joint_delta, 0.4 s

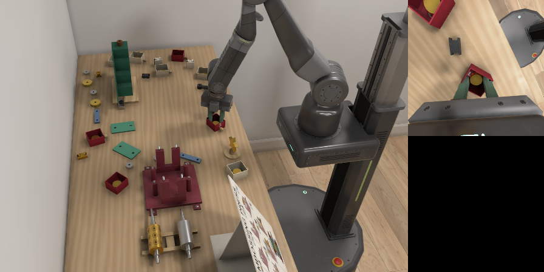R joints 14 46 111 0 22 105, 404 -151 27, 0 0 -100, -88 48 0, 32. Torso joints 487. Base. Camera 703 1091 1097, -15 -73 -67, -98 18 2

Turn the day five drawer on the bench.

R501498499501504439503 B500500500
